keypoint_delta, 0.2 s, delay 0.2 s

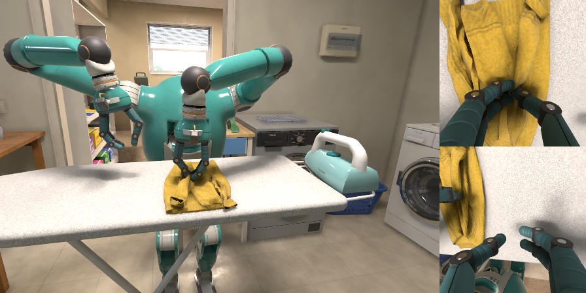R -250 180 647, 23 97 4, -96 23 -16, 20, tips 0 -19 145, 12 18 146, -12 18 146. L -71 248 602, -6 100 -1, -99 -6 -8, 0, tips 0 6 146, 12 -6 147, -12 -4 147. Camera 1165, 1 28 96, 100 -2 0

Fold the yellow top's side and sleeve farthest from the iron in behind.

R500500500504499500496501499t500499500i500500500m500501500 L493494499505501501505500501t500470481i500522488m500523487
